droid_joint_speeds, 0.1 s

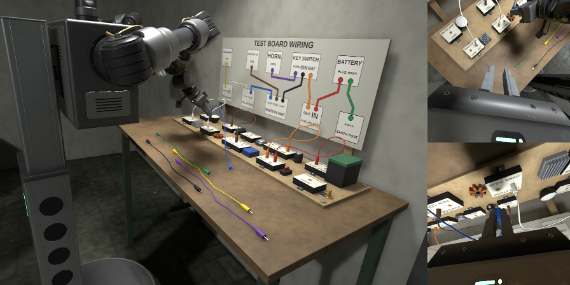R joints 109 -22 -121 86 -69 -19 29, 579 83 122, 67 -5 -74, 14 99 6, 11. L joints 127 71 -106 119 -68 25 87, 468 350 275, 26 -46 -85, -87 -50 1, 20. Torso joints 737. Base. Camera -176 -923 415, 59 74 -33, 80 -60 6

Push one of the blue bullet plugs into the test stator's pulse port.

[-0.38, -0.03, 0.01, -0.35, -0.06, -0.29, -0.32, 1.00, 0.02, 0.00, 0.01, 0.01, -0.01, 0.01, 0.01, 0.82, -0.004, 0.000, 0.000, 0.00]
